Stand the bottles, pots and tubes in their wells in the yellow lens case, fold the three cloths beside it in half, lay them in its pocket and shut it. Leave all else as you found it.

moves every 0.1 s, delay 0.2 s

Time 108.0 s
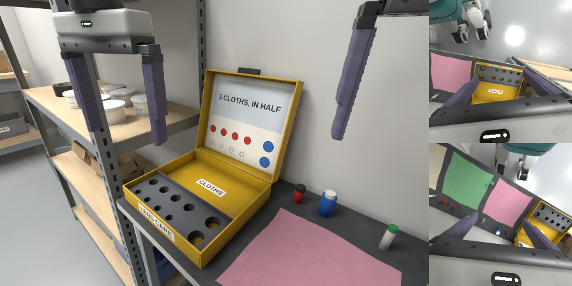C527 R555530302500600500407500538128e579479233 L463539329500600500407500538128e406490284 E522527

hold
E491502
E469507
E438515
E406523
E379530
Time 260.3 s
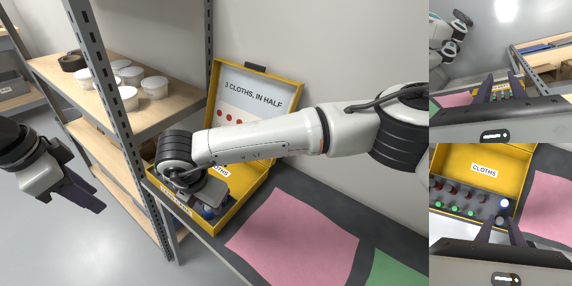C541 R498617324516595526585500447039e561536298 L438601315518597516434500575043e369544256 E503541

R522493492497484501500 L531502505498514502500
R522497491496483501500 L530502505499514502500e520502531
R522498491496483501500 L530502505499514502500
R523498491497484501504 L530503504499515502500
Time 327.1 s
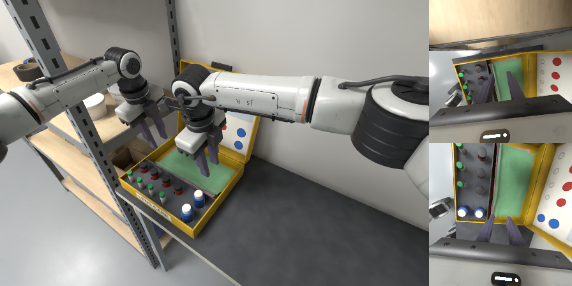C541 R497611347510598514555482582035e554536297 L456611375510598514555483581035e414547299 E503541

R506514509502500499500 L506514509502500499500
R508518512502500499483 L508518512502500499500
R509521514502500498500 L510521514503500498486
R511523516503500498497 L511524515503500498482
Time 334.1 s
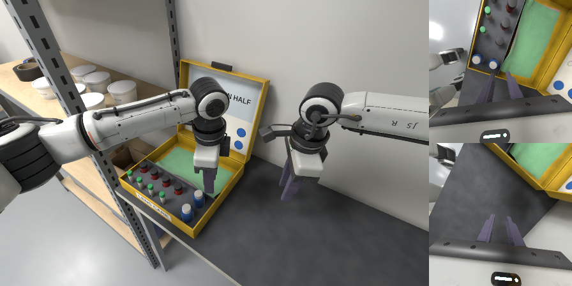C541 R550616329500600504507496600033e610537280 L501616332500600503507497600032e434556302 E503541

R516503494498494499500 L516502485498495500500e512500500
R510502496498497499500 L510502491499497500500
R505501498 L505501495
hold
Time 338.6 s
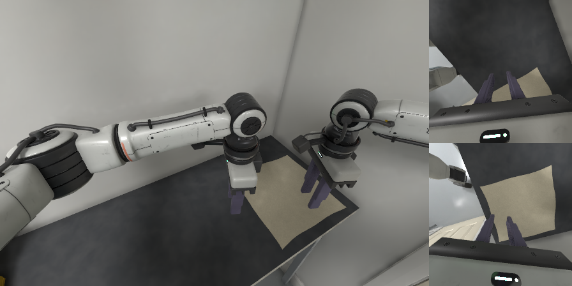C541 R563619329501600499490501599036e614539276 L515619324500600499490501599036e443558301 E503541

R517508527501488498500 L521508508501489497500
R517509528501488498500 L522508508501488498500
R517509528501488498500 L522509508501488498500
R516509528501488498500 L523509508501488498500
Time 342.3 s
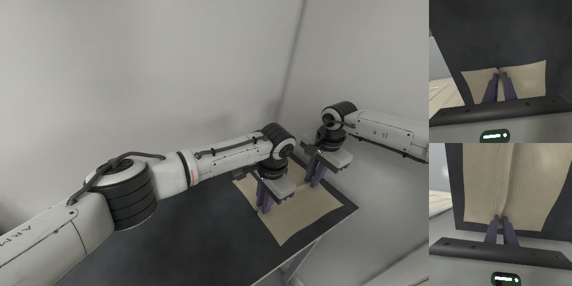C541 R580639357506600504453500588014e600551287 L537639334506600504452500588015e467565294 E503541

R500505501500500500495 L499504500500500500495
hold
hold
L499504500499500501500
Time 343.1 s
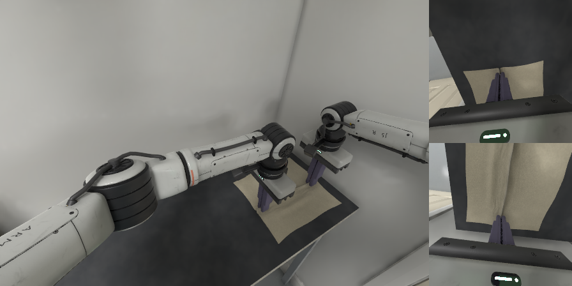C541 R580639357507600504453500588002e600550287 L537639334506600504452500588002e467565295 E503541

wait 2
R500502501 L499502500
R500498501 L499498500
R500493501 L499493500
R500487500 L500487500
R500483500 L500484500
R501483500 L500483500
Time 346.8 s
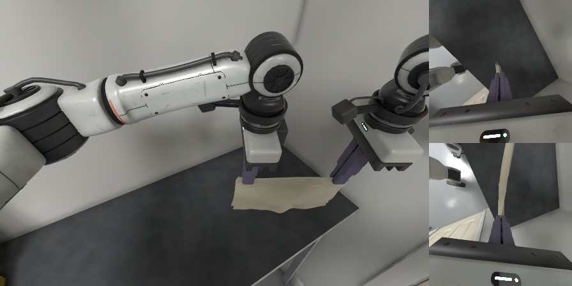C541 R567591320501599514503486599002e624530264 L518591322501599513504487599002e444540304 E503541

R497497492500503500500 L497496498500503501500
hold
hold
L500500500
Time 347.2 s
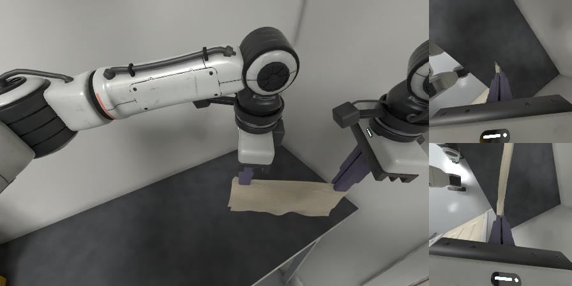C541 R565591316501599514508486599002e625529262 L517590320501599513509486599002e443539304 E503541

hold
hold
hold
hold
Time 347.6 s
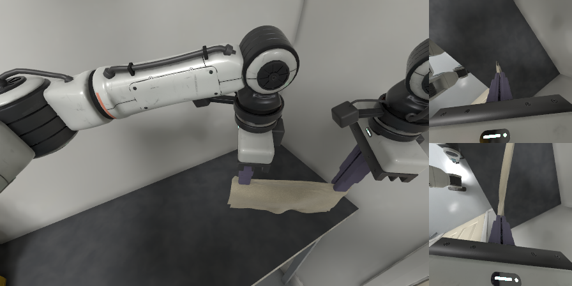C541 R566591316501599514508486599002e625529262 L517590320501599513509486599002e443539304 E503541

hold
hold
hold
hold
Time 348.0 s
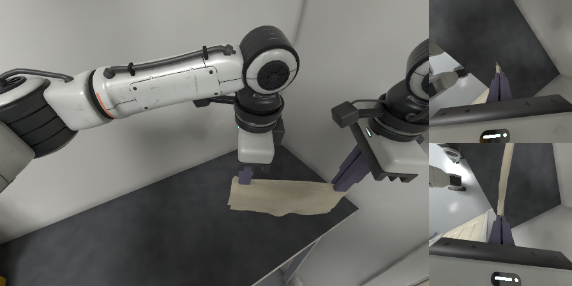C541 R566591316501599514508486599002e625529262 L517590320501599513509486599002e443539304 E503541

hold
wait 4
B500500504
B500500512
B500500521
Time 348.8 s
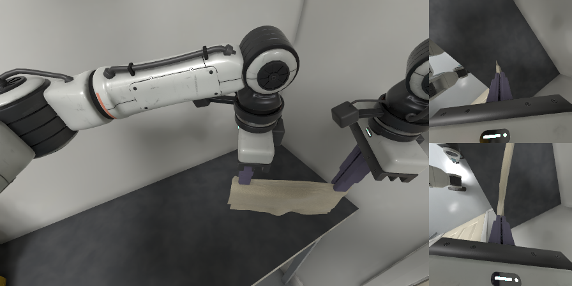C541 R566591316501599514508486599002e625529263 L517590320501599513509486599002e442539303 E503541

L499500500 B500500529
B500500536
L499500500 B500500543
R499500500 B500500551
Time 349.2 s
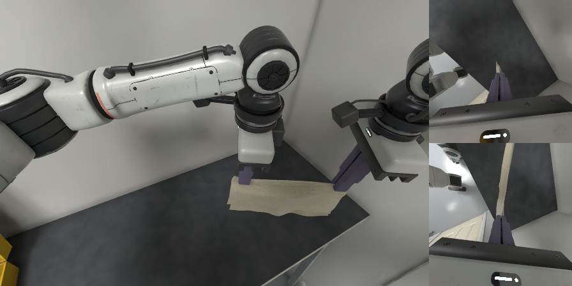C541 R566591316501599514508486599002e624529264 L517590320501599514509486599002e441539303 E503541

B500500557
L499500500 B500500563
L499500500 B500500567
B500500572
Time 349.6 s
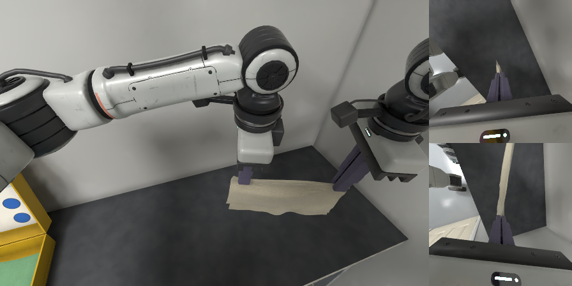C541 R565591316501599514508486599002e625529263 L516590320501599513509486599002e442539304 E503541

L499500500501500500500 B500500575
B500500578
R500500500 B500500579
B500500580
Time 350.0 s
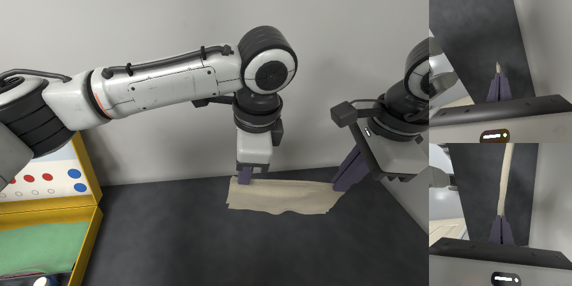C541 R565591316501599514508486599002e623529266 L516590320501599514509486599002e439539302 E503541

B500500581
B500500580
B500500578
B500500575
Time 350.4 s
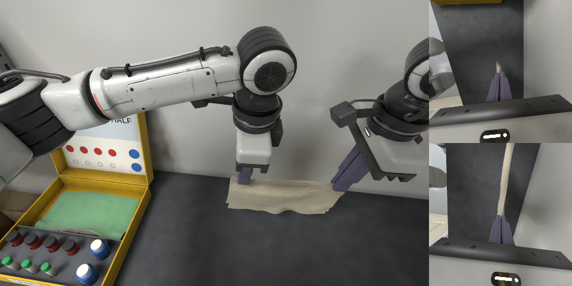C541 R565591316501599514508486599002e625529263 L516591320501599514509486599002e442539303 E503541

B500500571
B500500567
L500500500 B500500562
B500500556
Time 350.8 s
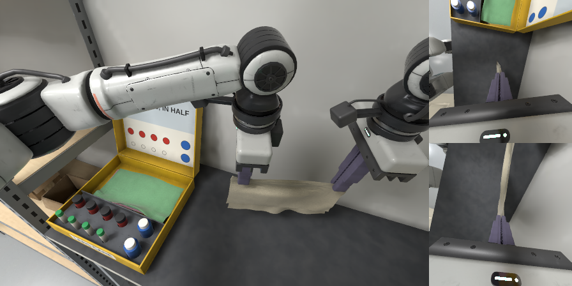C541 R565591316501599514508486599002e625529263 L516591320501599514509486599002e442539304 E503541

B500500550
B500500544
B500500536
R501500500 L501500500 B500500528
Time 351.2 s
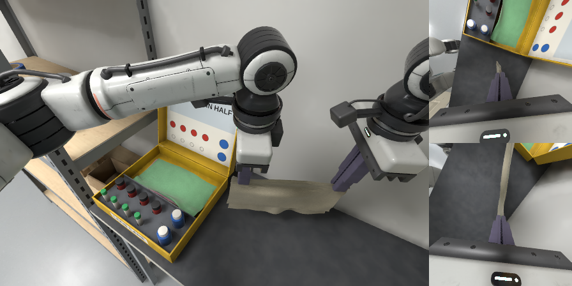C541 R565591316501599514508486599002e624529265 L516591320501599514509486599002e441539303 E503541

B500500520
B500500512
R501500499
hold
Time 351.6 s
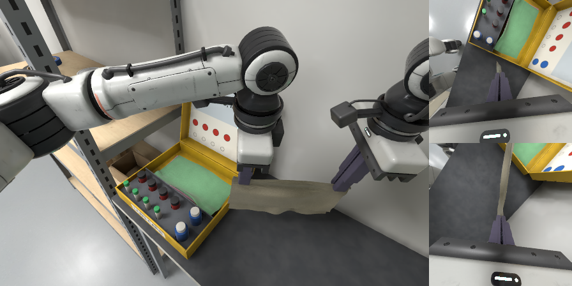C541 R565591316501599514508486599002e625529263 L517591320501599514509486599002e442539304 E503541

hold
L500500500
hold
hold
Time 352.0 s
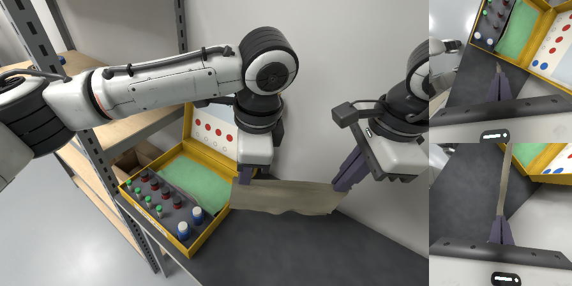C541 R565591316501599514508486599002e625529262 L517591320501599514509486599002e442539304 E503541

hold
L500500500
hold
hold
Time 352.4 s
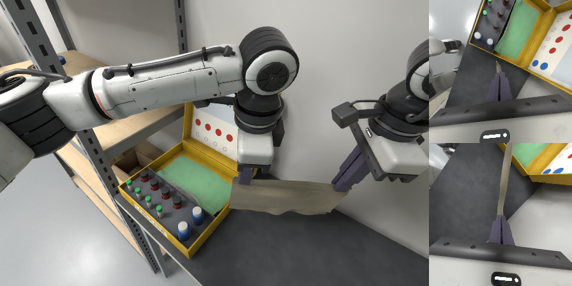C541 R566591316501599514508486599002e625529262 L517591320501599514509486599002e442539304 E503541

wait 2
R496500501500502500500 L496500504500502500500
R491500503501504500500 L491500509501504500500
R485500506501506500500 L486500516501505500500
R480500507501508500500 L482500521501507500500
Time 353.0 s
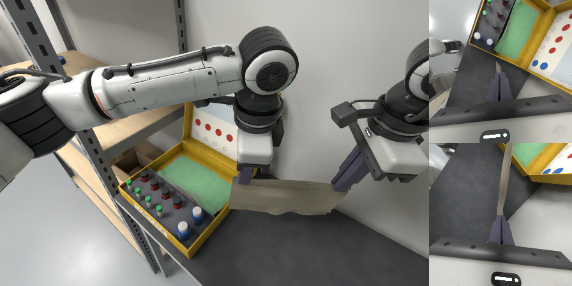C541 R564591317502599515512485598002e624529264 L515591322502599515512485598002e440539304 E503541

R475500509502509499500 L479500525501510500500
R472499509502510499500 L476500528502511500500
R471499510502511500500 L476500528503511499500
R471500510503511500500 L477500528503511499500
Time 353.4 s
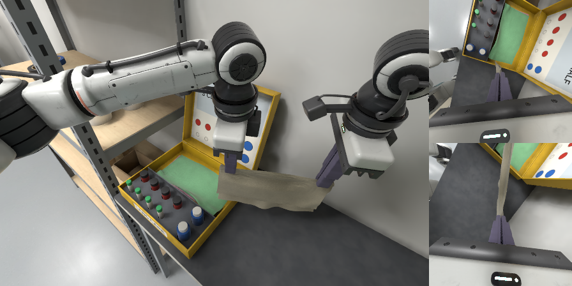C541 R555591320504599516523484596002e616527273 L507591331504599516524484596002e432539303 E503541

R471500511503511499500 L477500529502511500500
R471500512502511499500 L478500529502510499500
R472500513502510500500 L479500529503510499500
R472500514503510499500 L480500529503510499500
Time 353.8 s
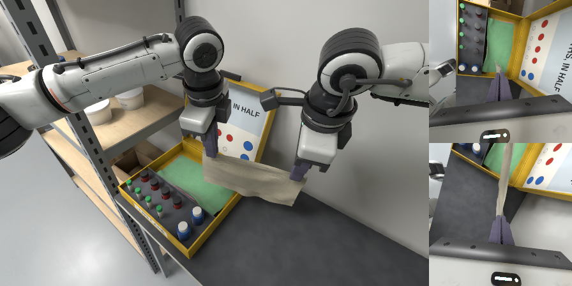C541 R542590325509598518539480590002e603525284 L497590344508598518539481590002e424540302 E503541

R473500515503509499500 L480500529503509499500
R473500517503509499500 L481500530503509499500
R474500518503508499500 L481500530503508498500
R475500519503507498500 L482500529503507498500
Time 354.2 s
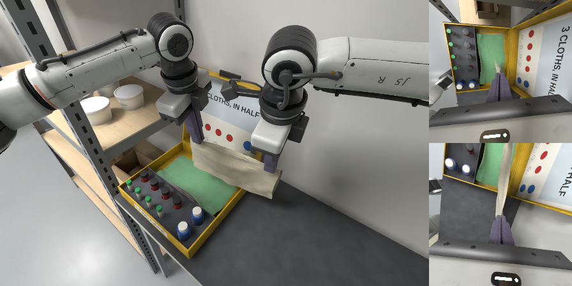C541 R529591331513597520552477582002e589525291 L488591357512597520551477582002e420541301 E503541

R476500520504506498500 L482501529504506498500
R477501522504504498500 L482501529504505498500
R480504525504502498500 L482504528504503498500
R485508527504501497500 L485508527504501497500
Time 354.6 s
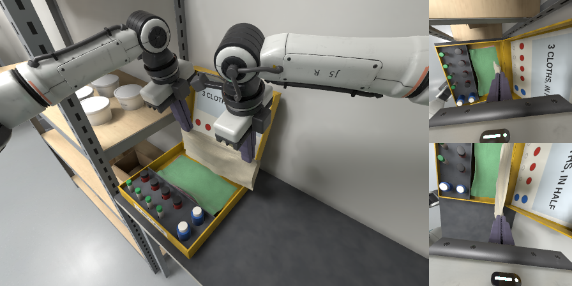C541 R518591340518596522559471575002e573525295 L480591370518596522559472576002e418542300 E503541

R493515526505500497500 L492515526505500497500
R500520523505499497500 L500520523505499497500
R505520517504499497500 L505520517505499497500
R507518512503499498500 L507517512504500498500
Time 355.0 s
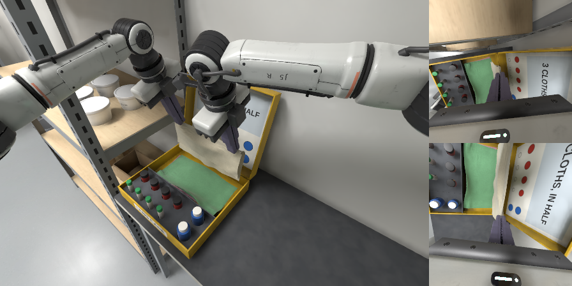C541 R513596351523593527559465572002e563528297 L475596382523594527559465573002e420545301 E503541

R506513507503500499500 L505511507
R505508504502500499500 L504507504501500499500
R503503502 L502503502
L500501501501500500500
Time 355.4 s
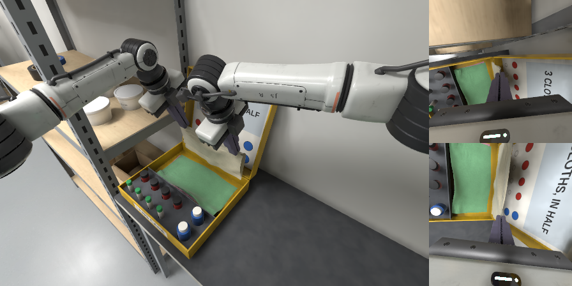C541 R515603355525592531558460571002e563531297 L477602386525592531558460571002e422549301 E503541

R500500500
hold
hold
hold
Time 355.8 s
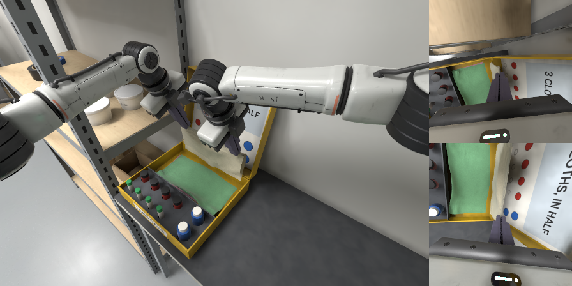C541 R515603356526591532557459571002e563531297 L477603387525591532557459571002e422549301 E503541

hold
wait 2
R500503500 L500503500
R500506500 L500506500
R499510498 L499511498
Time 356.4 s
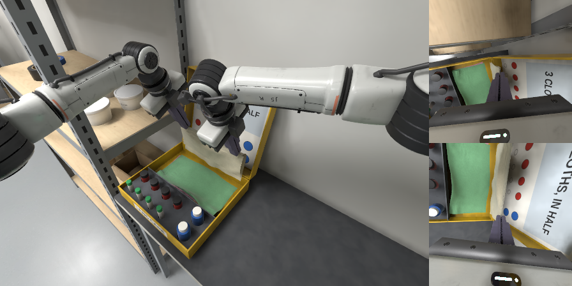C541 R515603356526591532557459571002e563532297 L477603387525591532557459571002e422549301 E503541

R497513496 L497514496
R494515493499500501500 L494514494499500500500
R492515490 L491514490498500501500
R491514488498500501500 L490514488498500502500
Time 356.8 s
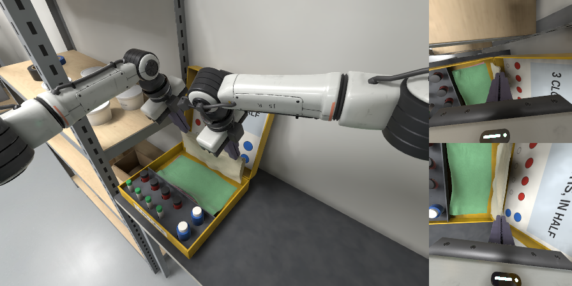C541 R514609354525592531558460571002e562534298 L476609385525592531558460571002e420552300 E503541

R490513487498500502500 L490513488498500502500
R489512487497500502500 L490513487497500502500
R490513487497500502500 L489513487497500502500
R490513487497500503500 L489513488497500503500
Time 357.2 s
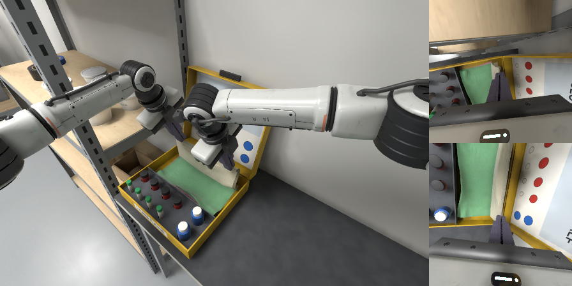C541 R510614349523593529558463572002e561537298 L472614380523593529558463572002e415555298 E503541

R490513487496500503500 L490513487497500503500
R490513488496501503500 L490513487496500503500
R490514488497501503500 L489514488496500503500
R490514488497500503500 L490514488496501503500
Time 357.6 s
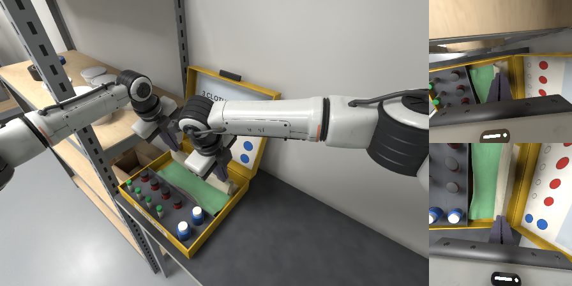C541 R506620344519595524560469574002e560541298 L468620374519595524560469574002e412557296 E503541

R490514488496500503500 L490514488496500503500
R490515488496500503500 L490514488496500503500
R491514489496500503500 L491514489497500503500
R493512490497500503500 L492512490497500503500
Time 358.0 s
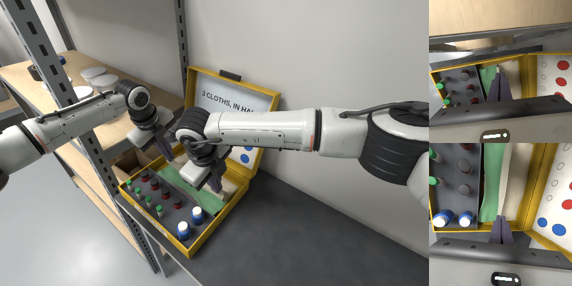C541 R501626338515597518561476575002e558545297 L463626369515597518561476576002e410559295 E503541

R494509492498500502500 L493510492497500502500
R496506495498500501500 L496507495498500501500
R497505497498500501500 L497504497499500501500
hold
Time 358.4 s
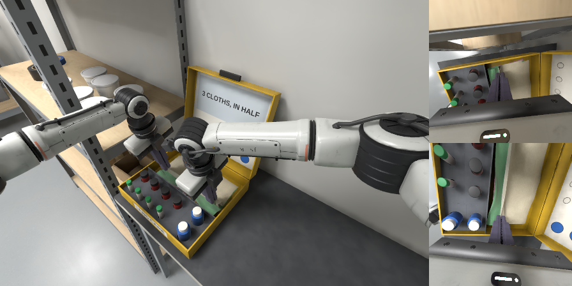C541 R498631334512598514562482576002e558548297 L460632365512598514562482577002e409560294 E503541

R500500499
L500500500
hold
hold
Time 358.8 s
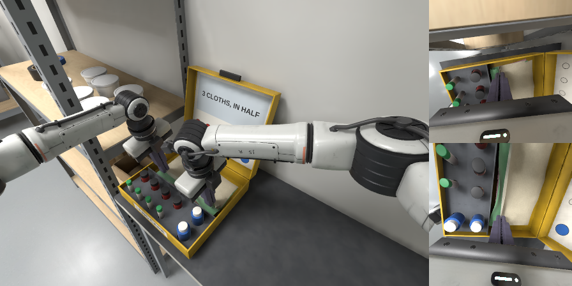C541 R498632334511599513562483577002e558548297 L459632365511598514562483577002e409560294 E503541

R500500500500500500513 L500500500500500500513
hold
hold
hold
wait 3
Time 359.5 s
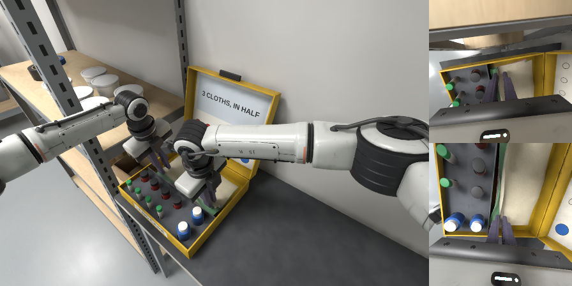C541 R498632334511599513562483577015e558548297 L459632365511598514562483577015e409560294 E503541

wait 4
R498498498 L498498498
R497494496 L497494496
R498488497 L498488497
R500484500 L500484500
R501484501 L500484501
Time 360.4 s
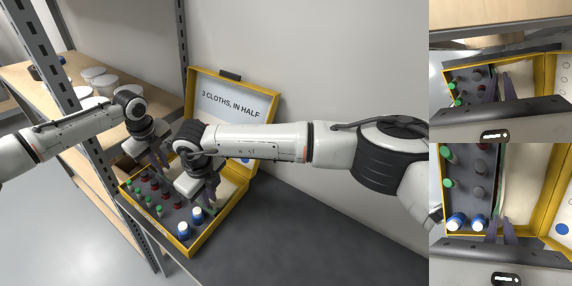C541 R497630333511598513562483577015e558547297 L459630363511598514562482577015e407559293 E503541

R501486501 L501487501
R501490501 L501490501
R500494501 L501494501
L500498500
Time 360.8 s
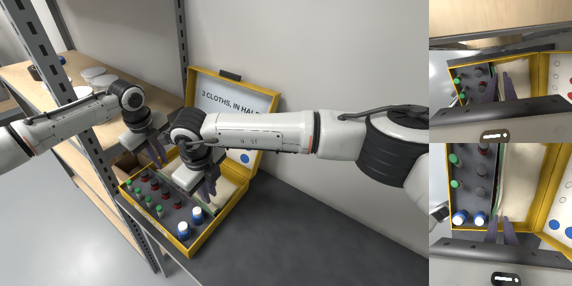C541 R497623333511598513562483577015e559544298 L459623364511598514562482577015e407557294 E503541

hold
hold
R501499500 L500500500
R501494500 L501500502
R501486501 L503500503
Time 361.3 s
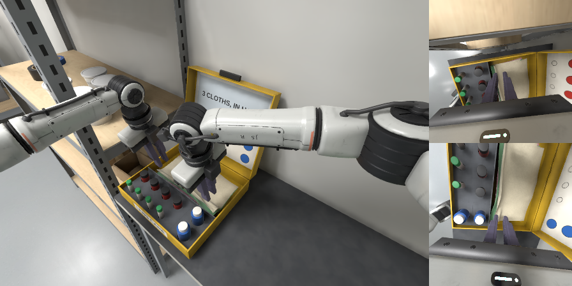C541 R497622333511599513562483577015e559543298 L459622364511598514562483577015e407557294 E503541

R502477503 L505501504501500499500
R505471502500500500508 L506501506
R516473494499497501500 L507501508501500499500
R527479485498495501517 L507501509502500499500
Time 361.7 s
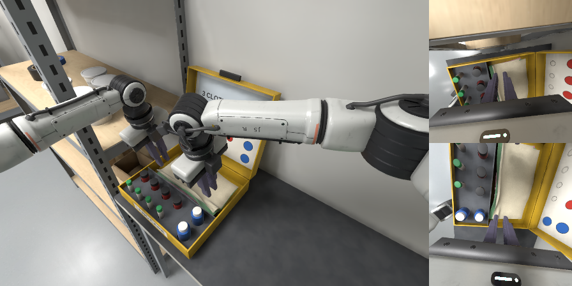C541 R498615334511598514562483576015e561538298 L460623365512598514562482576015e409557295 E503541

R533485479498494501500 L508501508502500499500
R535490477498494501508 L508501508502500499500
R536493476497493501500 L507502509502500499500
R536493476497493501508 L507504508501500499500
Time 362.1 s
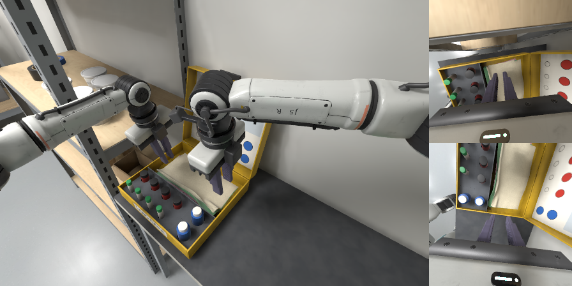C541 R510606327508599513556485581040e578534296 L464623369513598516562479576015e413557296 E503541

R536494475497492501500 L507506506501500499500
R536495475496491501506 L506508506
R535497475496490501500 L504509505
R535498474496490501505 L503510504
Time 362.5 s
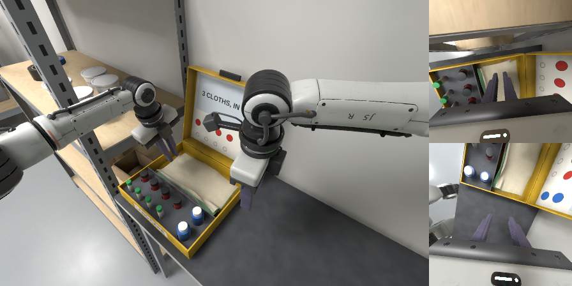C541 R526603316505599510546489588054e597533288 L467625372515597518561477576015e416558297 E503541

R536498474496489501500 L503510504501500499500
R536498474496488500506 L503510503
R536498474496489500500 L502510503
R535498475496489500504 L502510503
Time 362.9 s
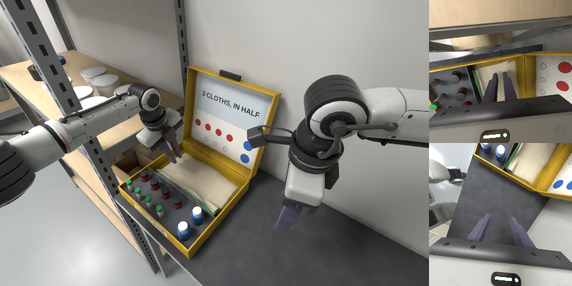C541 R543602304501600505529495596065e614534276 L468630374515597519561476576015e419560298 E503541

R530498478497491500500 L501509502
R523498483498493500500 L501507501
R516499488498495500500 L500505501
R510500493498497500500 L501503501
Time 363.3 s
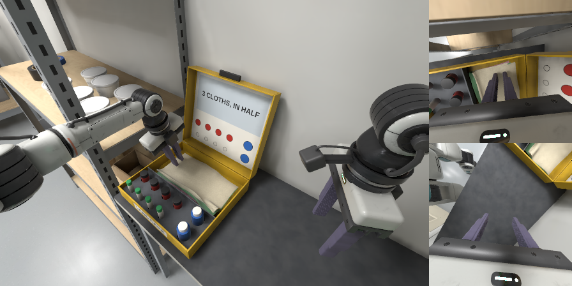C541 R557601294500600502515498599069e626536263 L469634375515597519561476575015e421562298 E503541

R505500497
hold
hold
hold
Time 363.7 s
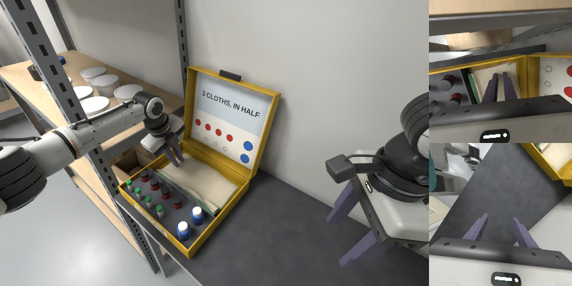C541 R559601292500600500512500599069e628536259 L469635375515597519561476575015e422562298 E503541

hold
L500502500
L500503500
L500503500
L500502500
